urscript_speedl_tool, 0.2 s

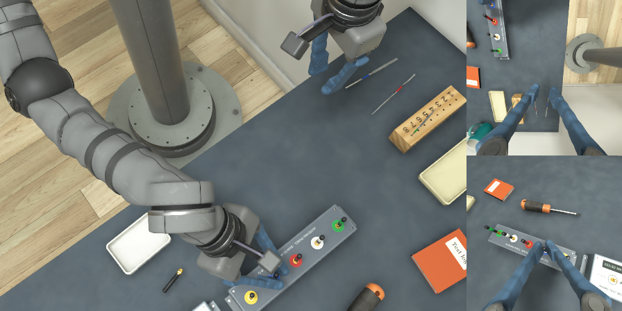R 66 744 87, 53 81 -24, -40 -1 -92, 6. L 143 605 375, 0 100 0, -48 0 88, 22. Camera 821, 0 93 37, 100 0 0

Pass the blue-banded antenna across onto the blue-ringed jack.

speedl(in_tool([0.002, 0.001, 0.004, -0.46, -0.01, 0.65]), a=5) # right
rq_move(255) # right
speedl(in_tool([0.000, 0.000, 0.000, 0.00, 0.00, 0.00]), a=5) # left
rq_move(210) # left
